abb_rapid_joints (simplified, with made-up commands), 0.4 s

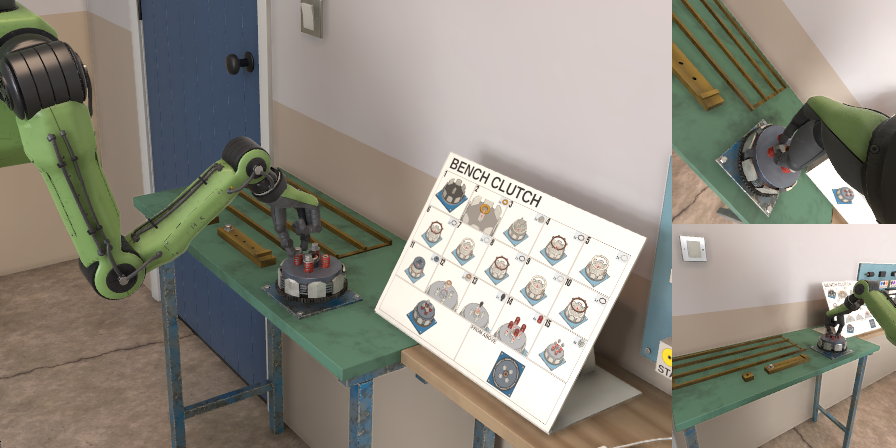R joints 9 -4 117 -88 -21, 506 -134 98, 6 -14 -99, 96 30 2, 7, tips 15 31 124, 16 63 126, 7 44 74, -10 40 66. Torso joints 714. Base. Camera -259 -1571 844, 47 79 -40, 86 -51 1
MoveAbsJ [9.2,-4.3,117.3,-88.0,-20.8], v10, fine, tool0;
g_MoveTo 7.5;
Set_thumb [14.5,30.8,124.4];
Set_index [16.0,62.7,125.7];
Set_middle [6.5,43.9,74.2];
Set_ring [-9.9,40.3,65.7];
Set_torso [713.6];
Set_base [0.0,0.0,0.0];

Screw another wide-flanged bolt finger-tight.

MoveAbsJ [9.4,-3.3,117.1,-88.4,-10.6], v10, fine, tool0;
g_MoveTo 6.6;
Set_thumb [14.9,31.6,124.5];
Set_index [15.5,62.4,125.7];
Set_middle [6.5,44.0,74.6];
Set_ring [-9.9,40.3,65.4];
